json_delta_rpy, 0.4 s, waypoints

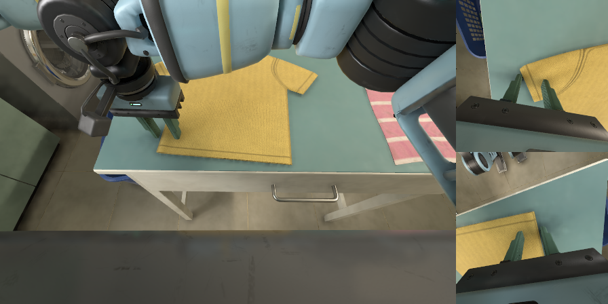R 439 126 818, 0 -6 -100, 10 99 -6, 34. L 646 173 816, 0 -6 -100, -11 -99 6, 40. Base. Head 0 62. Camera 225 0 1131, 47 0 -88, 0 -100 0

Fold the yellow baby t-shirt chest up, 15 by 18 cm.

{"right": {"position": {"x": -0.1, "y": 0.2, "z": -2.1}}, "left": {"position": {"x": -0.1, "y": 0.0, "z": -3.0}}}
